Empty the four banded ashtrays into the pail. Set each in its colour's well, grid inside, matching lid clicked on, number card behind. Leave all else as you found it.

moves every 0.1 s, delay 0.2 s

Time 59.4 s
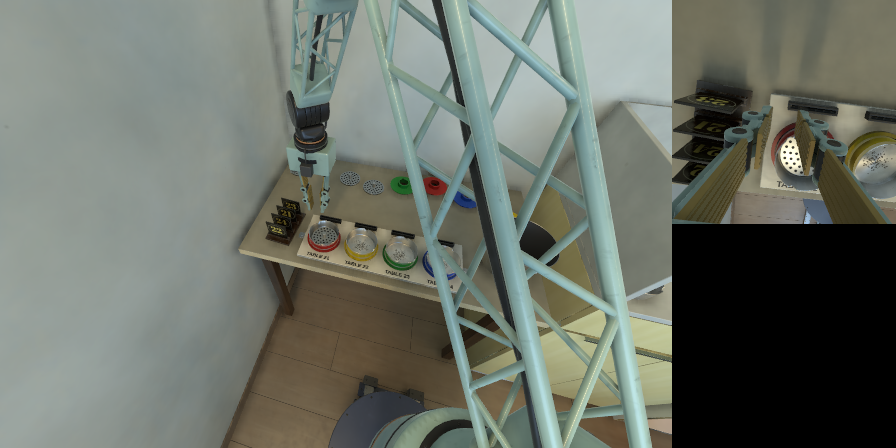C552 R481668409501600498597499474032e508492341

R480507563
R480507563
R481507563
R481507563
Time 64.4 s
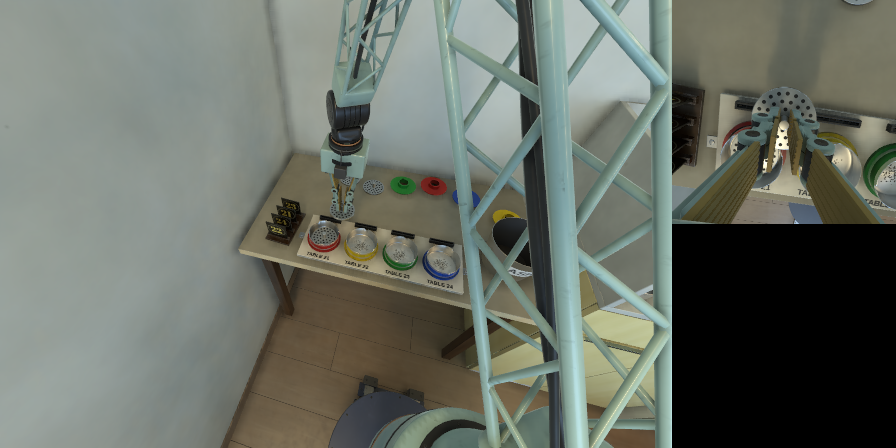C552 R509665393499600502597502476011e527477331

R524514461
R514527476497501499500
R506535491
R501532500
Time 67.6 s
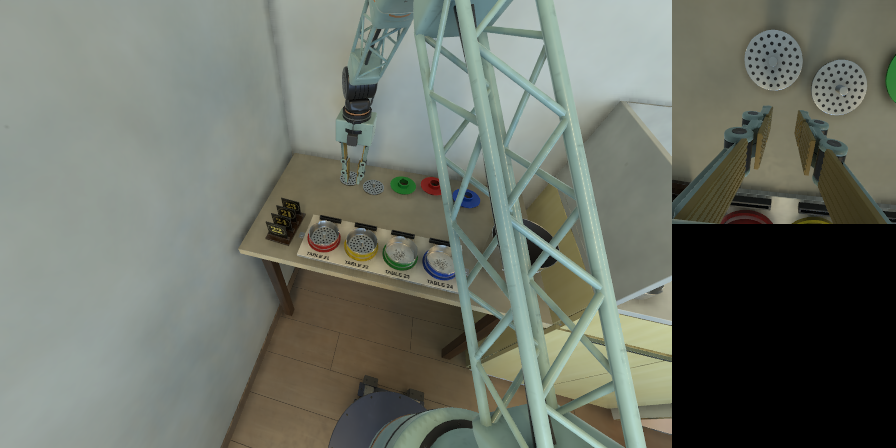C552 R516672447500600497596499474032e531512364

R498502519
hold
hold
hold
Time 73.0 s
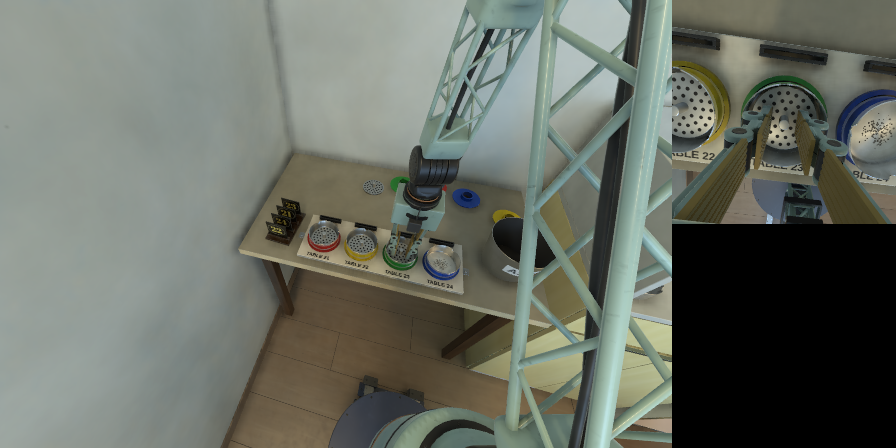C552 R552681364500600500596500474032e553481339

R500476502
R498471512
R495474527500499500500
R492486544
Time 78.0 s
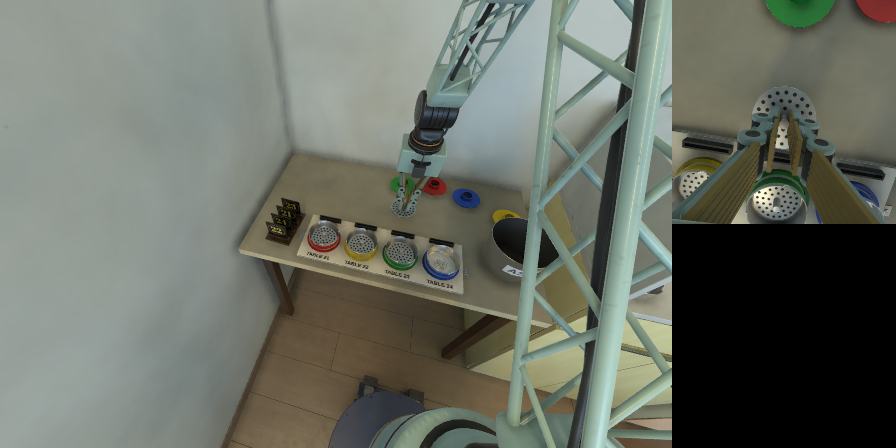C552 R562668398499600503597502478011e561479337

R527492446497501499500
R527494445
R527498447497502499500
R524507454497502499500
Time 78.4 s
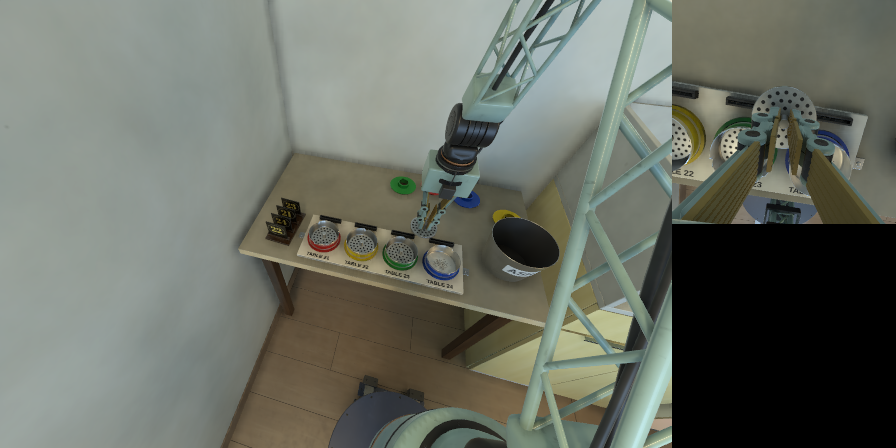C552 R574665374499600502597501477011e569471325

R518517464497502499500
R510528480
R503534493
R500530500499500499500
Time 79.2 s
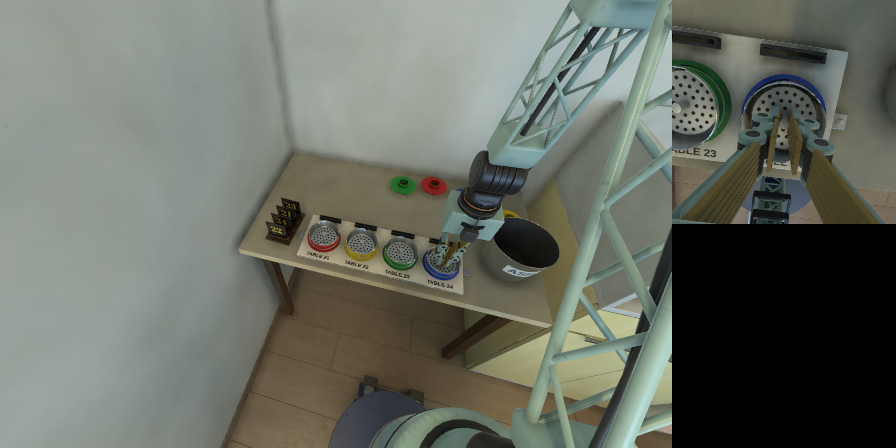C552 R584680355500600500597500474011e579480334

hold
R500500501500500500520
hold
hold
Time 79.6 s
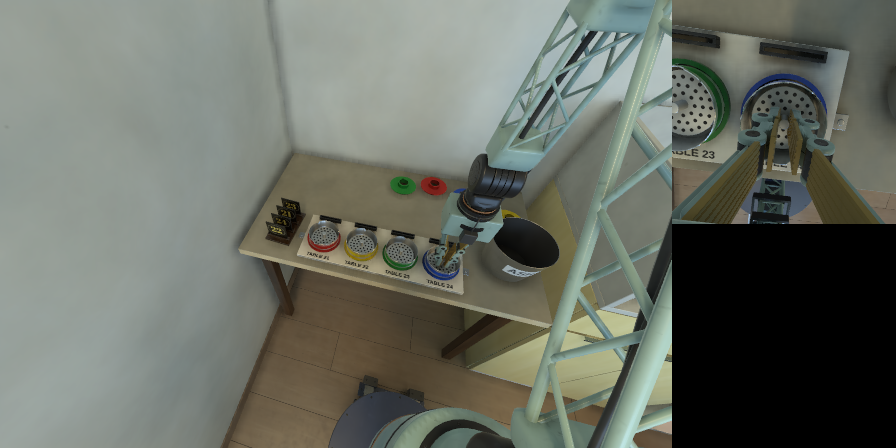C552 R584680355500600500597500474011e579480334

hold
hold
hold
R500498500
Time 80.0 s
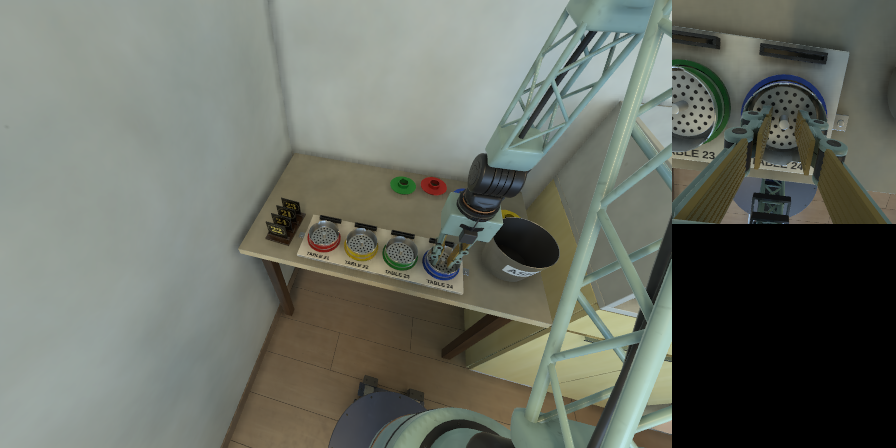C552 R584680355500600500597500474032e579480334

R500487500
R501476502
R507471511
R515475525500500500508
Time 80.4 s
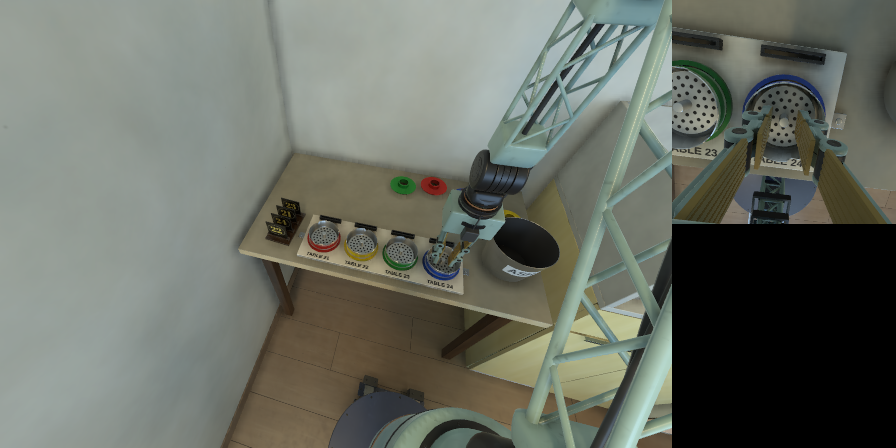C552 R584675356500600500597500474032e577475329

R524486541499501501500
R531497552499501500512
R535505558
R534505558501501500505
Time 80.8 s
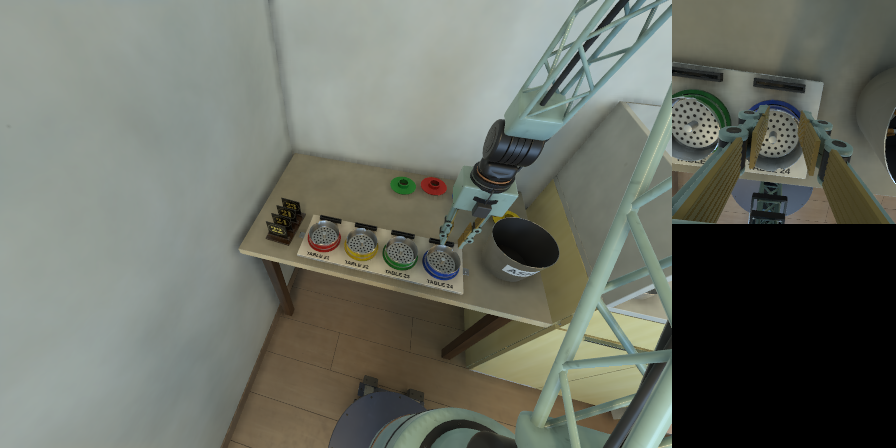C552 R593668372500600499596500473044e581475327

R534506558
R534506558502500499505
R534507558
R535507557502499498508
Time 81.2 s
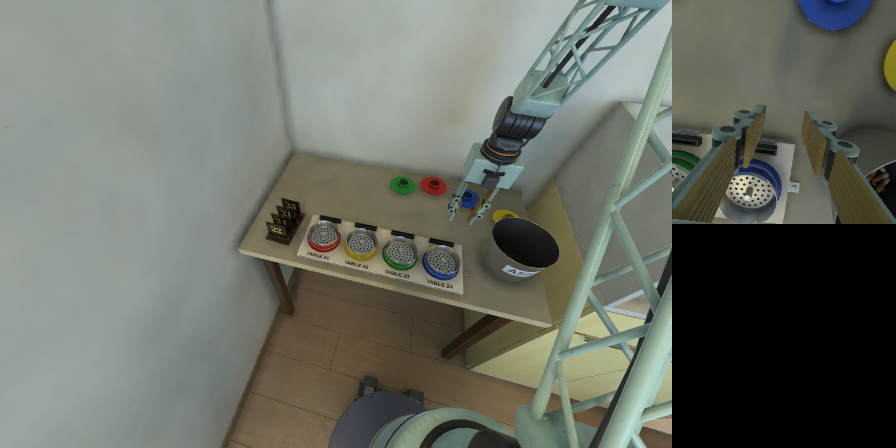C552 R608670397498600498596501473054e589486338

R534507557
R532506556
R526505545
R519504532
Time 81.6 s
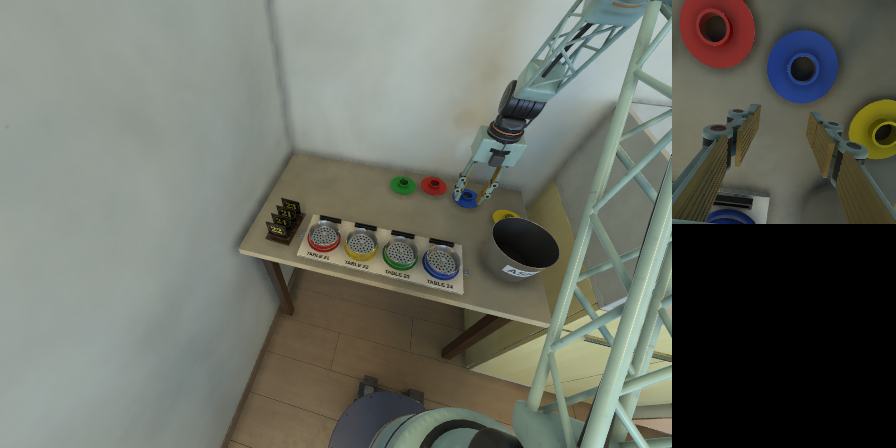C552 R622672421499600497596500474062e597500349

R510503517
R504502506503499499500
hold
R500500499502500499500
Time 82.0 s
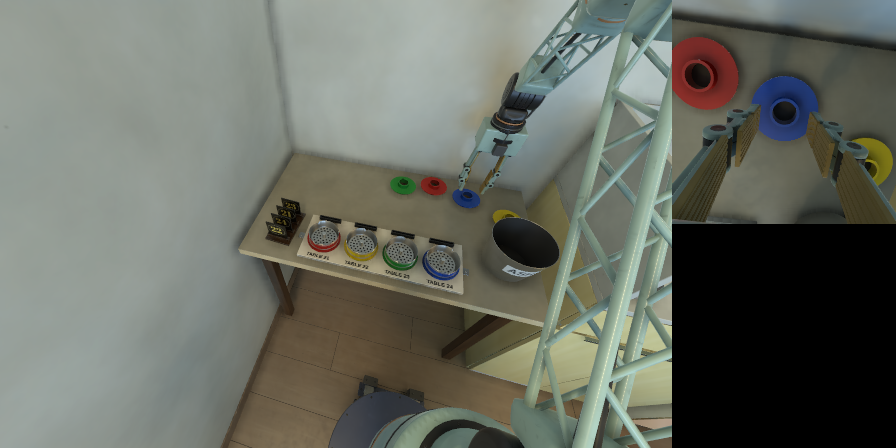C552 R627673430499600498597500474062e599505352

hold
hold
R500512500
R500522500
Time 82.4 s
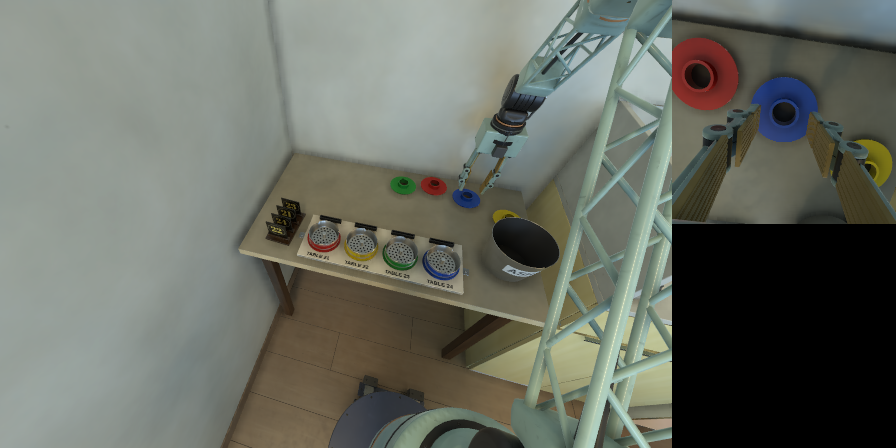C552 R627673430500600500597500474062e599504352

R500526501
R500520500
R499512500
hold
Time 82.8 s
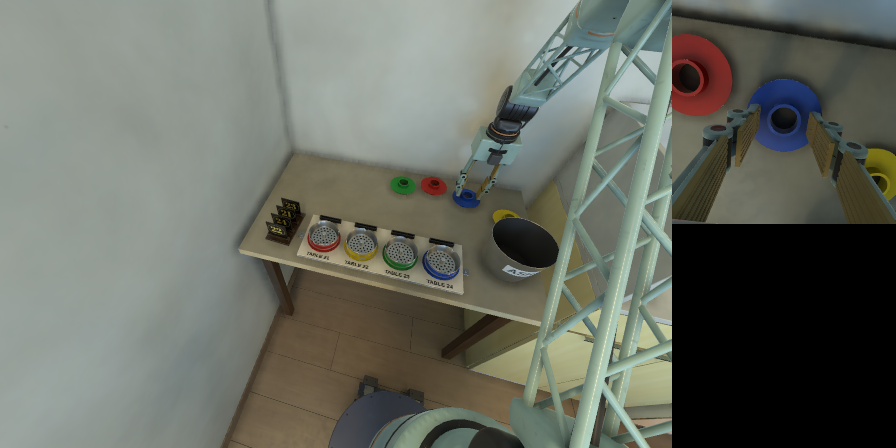C552 R627682430500600500597500474062e600510356

hold
R501501500500500500476
hold
hold
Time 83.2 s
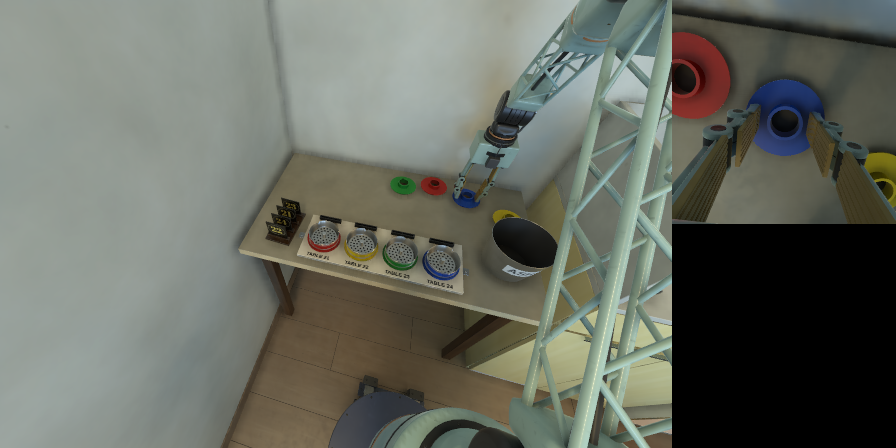C552 R627683430500600500597500474062e600511356

hold
hold
hold
R499500500500500500493
R500500500500500500504
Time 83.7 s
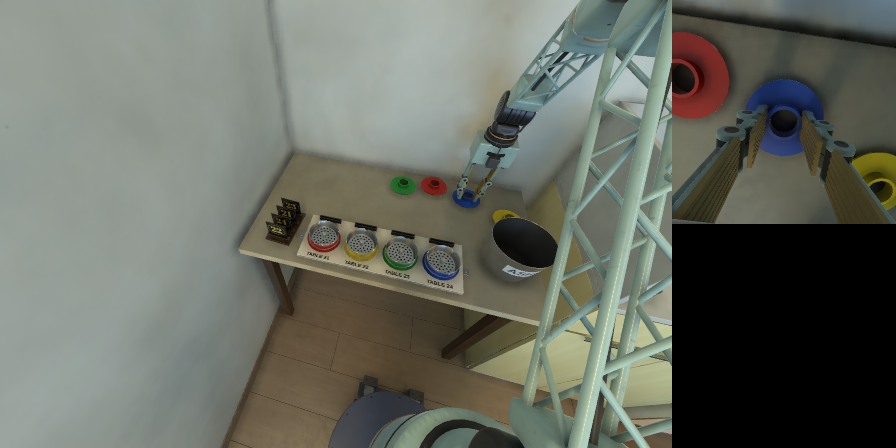C552 R627683430500600500597500474043e600511356

R500500500
hold
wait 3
R498489497
R494478490
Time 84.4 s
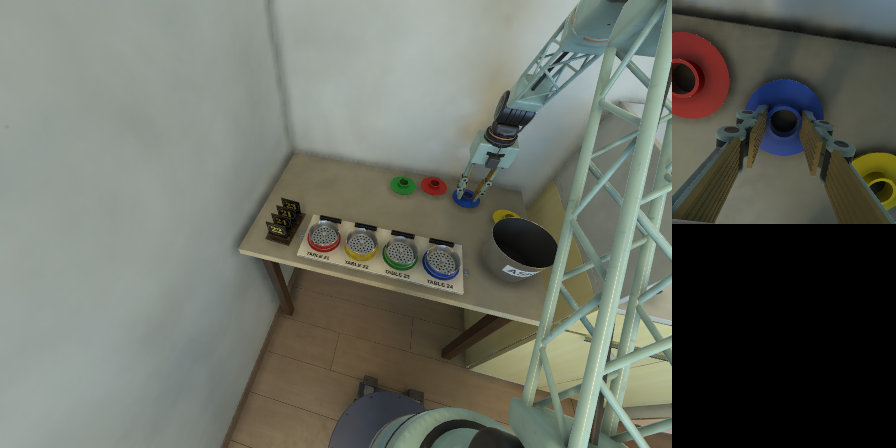C552 R627683430500600500597500474043e600511356

R484473473500501500500
R475478458
R469484448
R468489445
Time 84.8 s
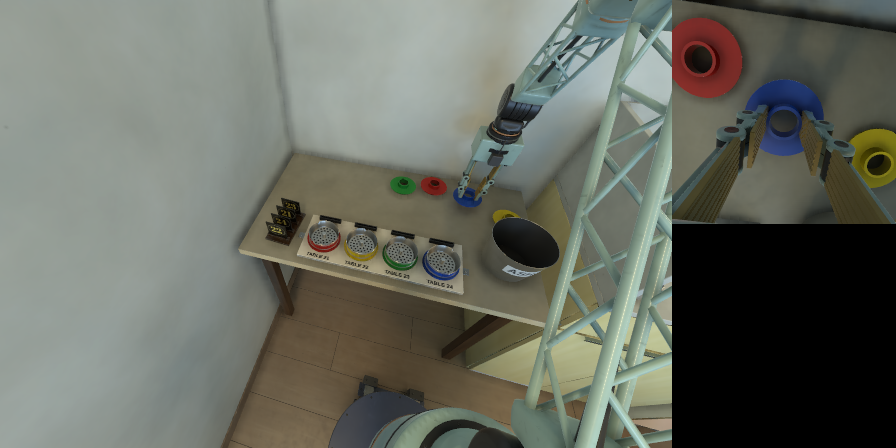C552 R621674419501600502596500473043e595497347

R467492444
R467492443497501502500
R467492443
R467492444
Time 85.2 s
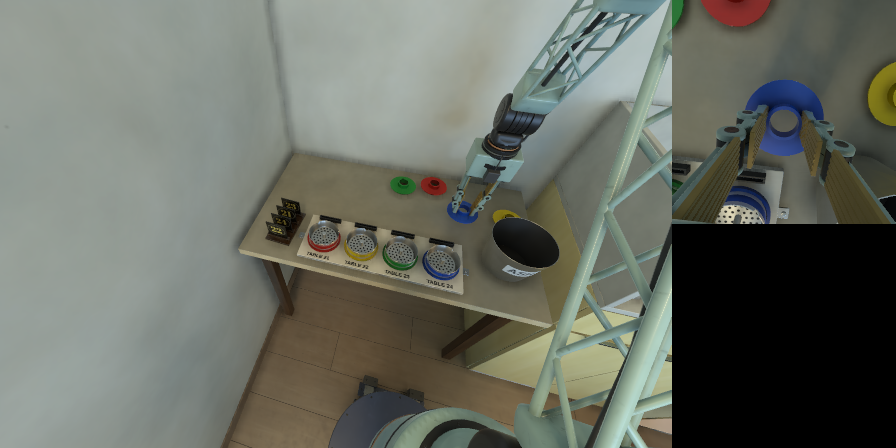C552 R607669394501600503596500473043e588483336

R466492444
R467493444497499501500
R469495447
R472499453497499501500
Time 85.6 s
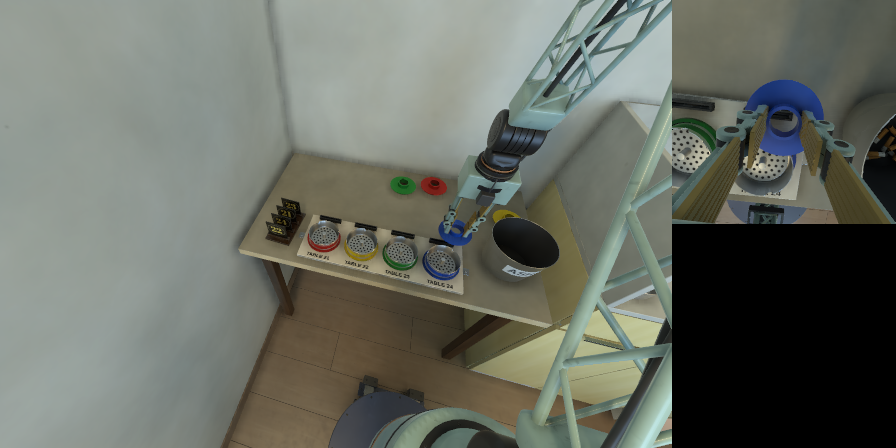C552 R592666370501600503596500473043e579472324

R483508470
R493515487
R499513497
hold
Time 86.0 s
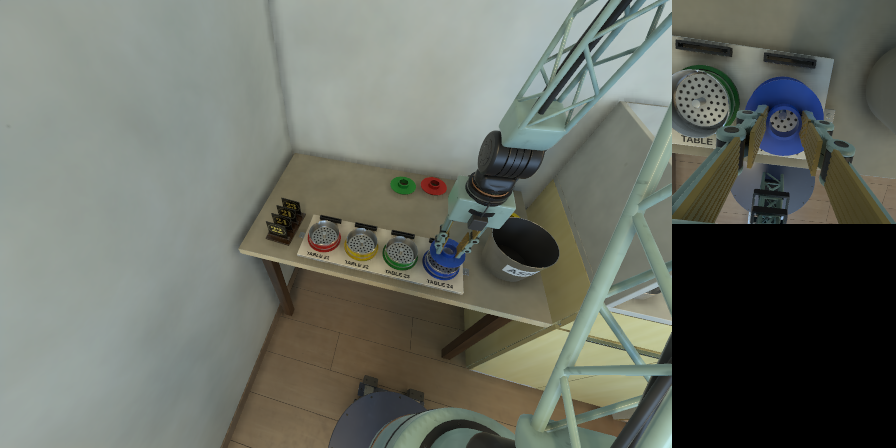C552 R584668356501600501597499474043e576470323

hold
R499504500
R499508500
R500511500
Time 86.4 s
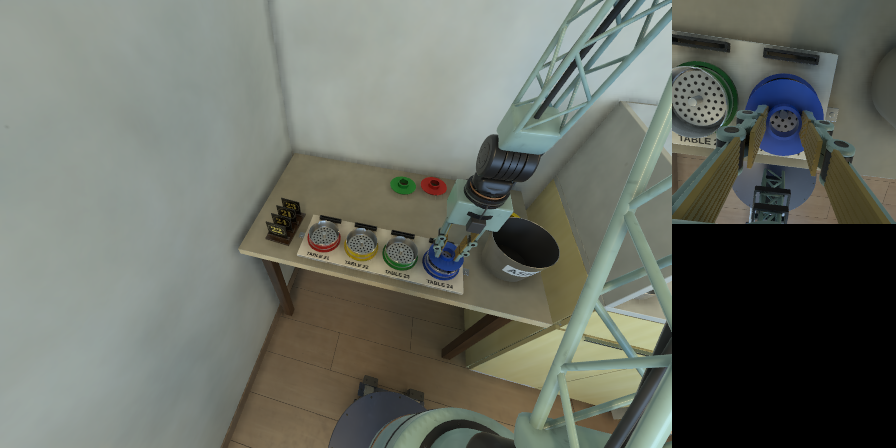C552 R584670356500600500596500474043e576472325

R500512500
R500513500
R500515500
R500516500
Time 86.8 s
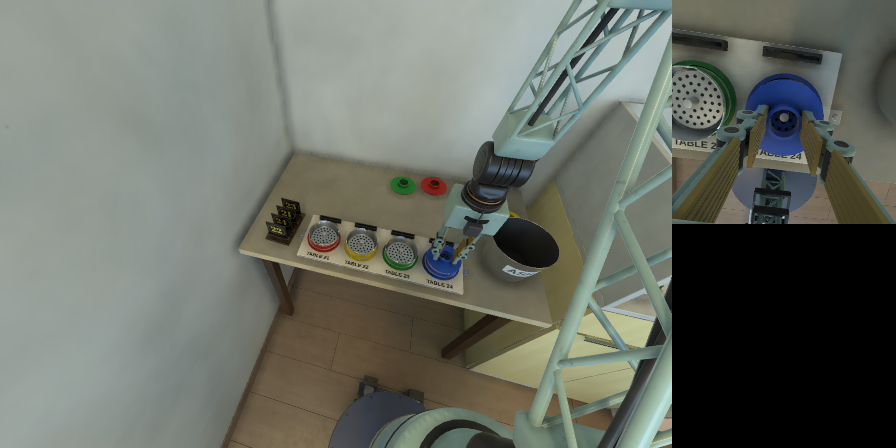C552 R584673356500600500597500474043e577474329

R500517500
hold
R500501501
hold
hold
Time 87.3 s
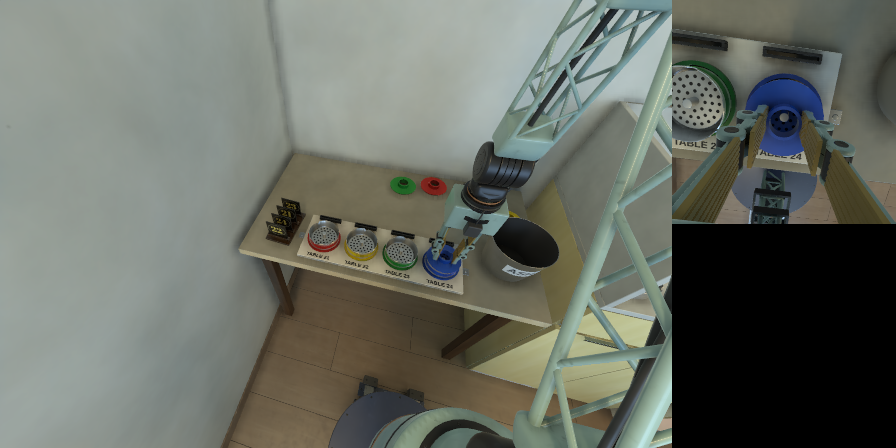C552 R584673356500600500596500474043e577474327

R500501500
hold
hold
R500500500
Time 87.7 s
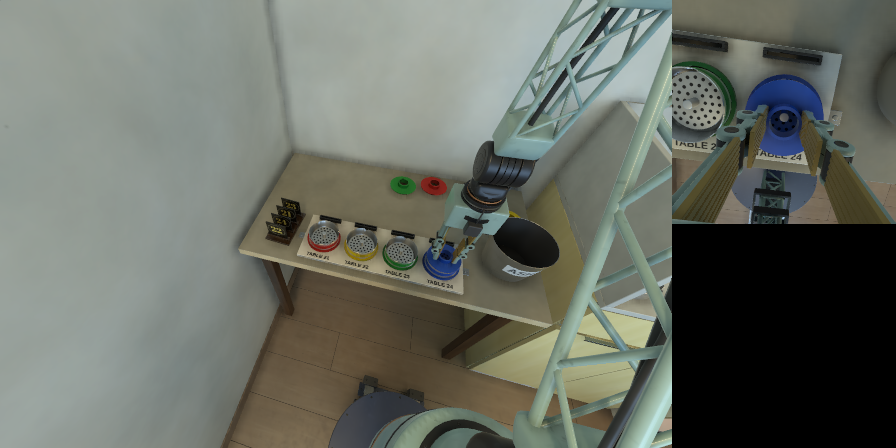C552 R584673356500600500597500474043e577474328

R500498500
R500497500
hold
hold
hold
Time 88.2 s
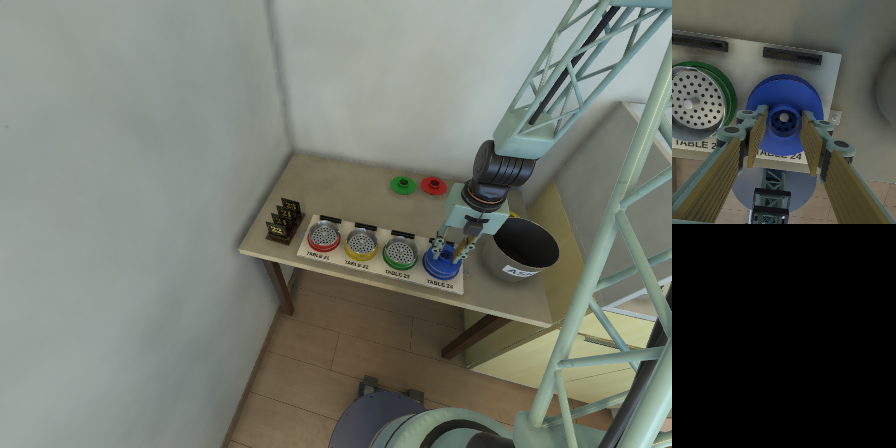C552 R584672356500600500597500474043e577473327

R500500500
R501501499
R501502499
R500501500500500500515
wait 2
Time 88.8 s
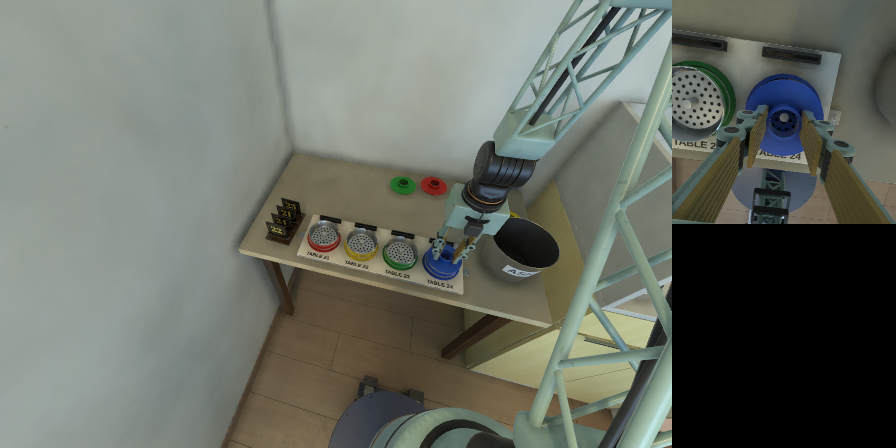C552 R584673356500600500596500474043e577474328

hold
hold
hold
R500499500
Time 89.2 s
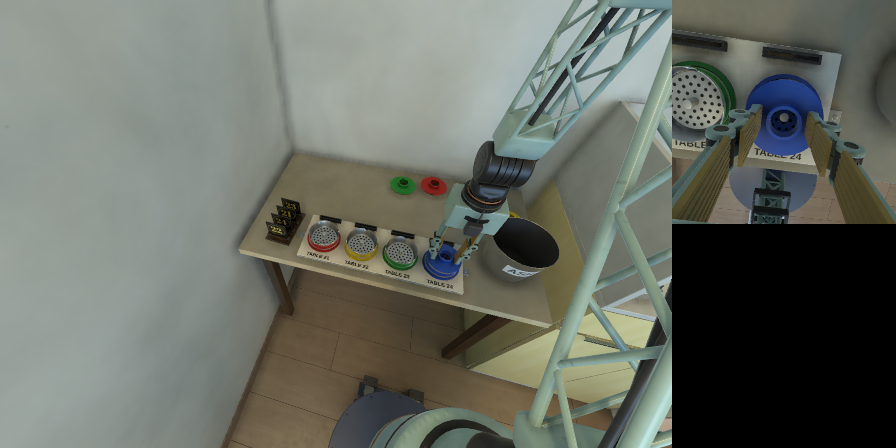C552 R584673356500600500597500474058e577474328

R500490500
R502480502
R508477512
R517481526500499501504
R526486540
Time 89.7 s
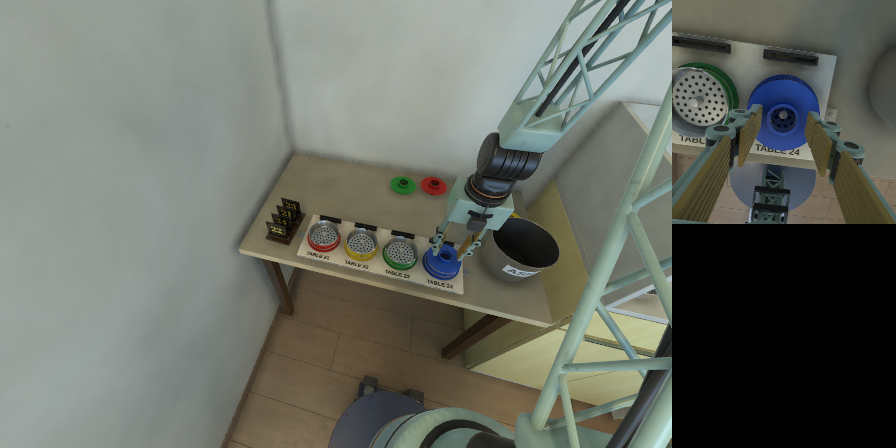C552 R585666358500600501596500474058e576469322

R532490548499498500500
R535494551
R538495549501498499500
R544498544
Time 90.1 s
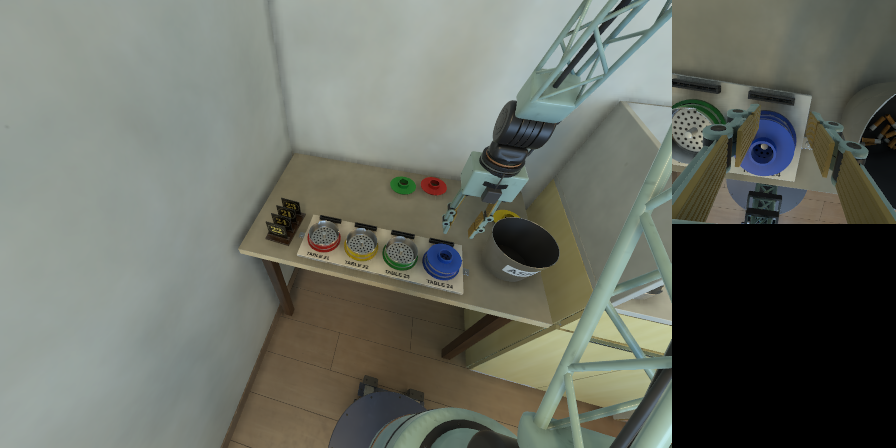C552 R598661377499600498597501476062e583472324

R549501539
R554506531
R557509523502501498500
R559512516502502498500
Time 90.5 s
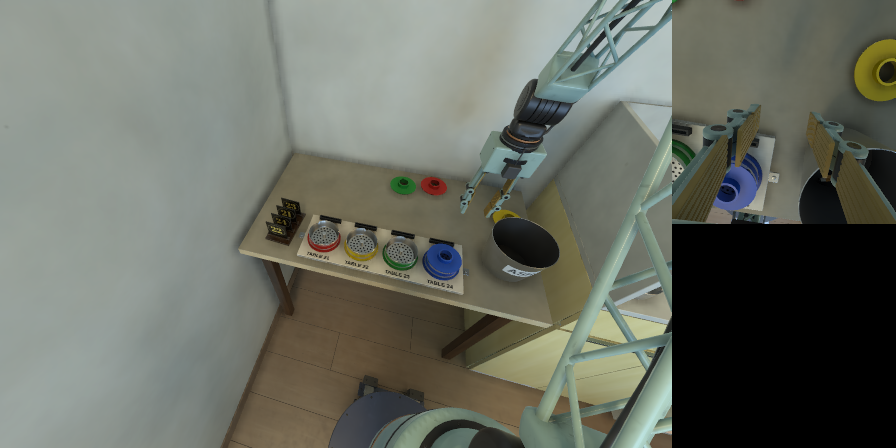C552 R619661394498600498597501478062e594481331

R560514512502502498500
R560515509
R557516507502501498500
R542519504
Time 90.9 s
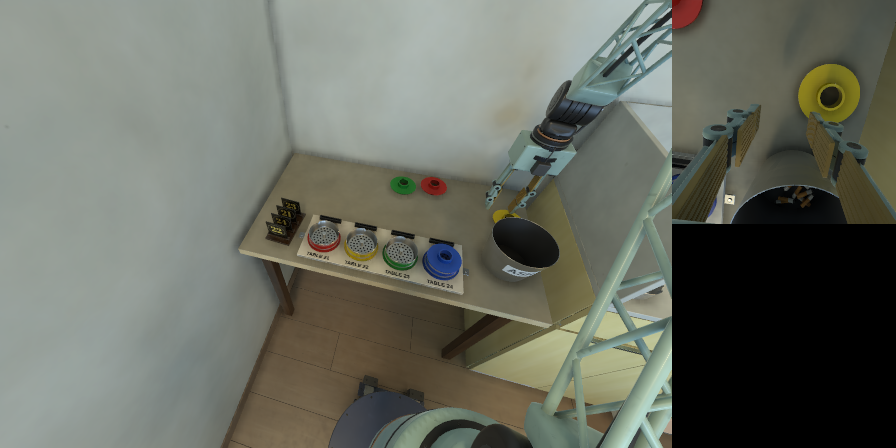C552 R644666400498600499597502476062e610491334

R525519502501501498500
R510512501501501497500
R503505500
R500500500
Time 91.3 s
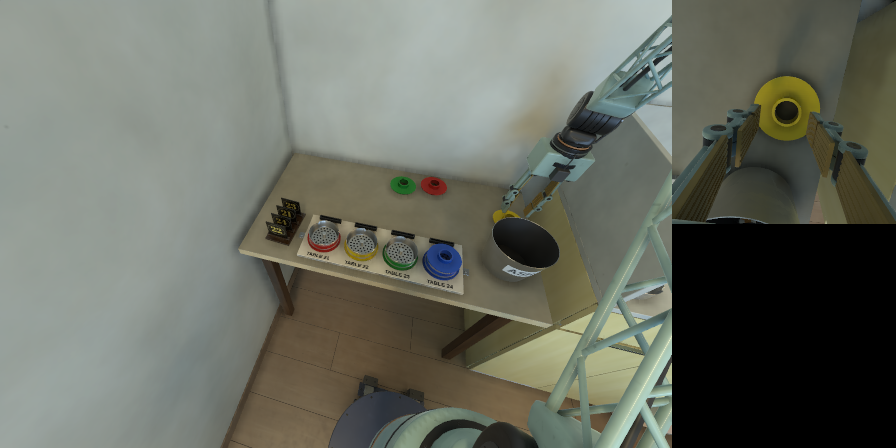C552 R657673401498600499597502474062e619498336

hold
R500502500
R499511500
R499521500
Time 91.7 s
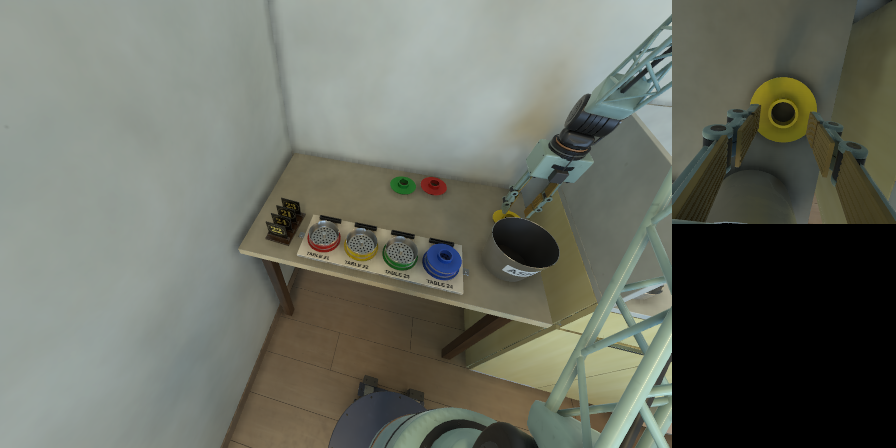C552 R657673401500600500597500474062e618497337

R499525500
R500521500
R500512500
hold
